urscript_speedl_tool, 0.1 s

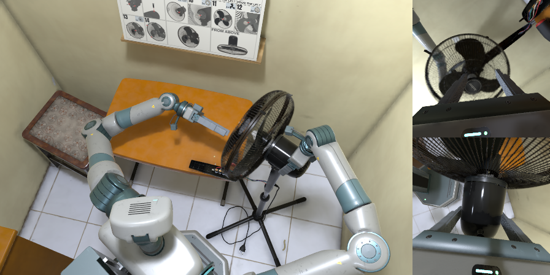R 274 1277 522, -14 98 13, 64 -1 77, 108. L 33 1330 668, 86 10 -50, 16 88 45, 86. Base. Camera 2259, -3 90 44, 100 3 0

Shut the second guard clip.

speedl(in_tool([0.000, 0.000, 0.000, 0.00, 0.00, 0.00]), a=5) # right
rq_move(61) # right
speedl(in_tool([-0.112, -0.103, 0.052, 0.26, 0.29, -1.00]), a=5) # left
rq_move(76) # left
set_base([0.000, 0.000, 0.00])
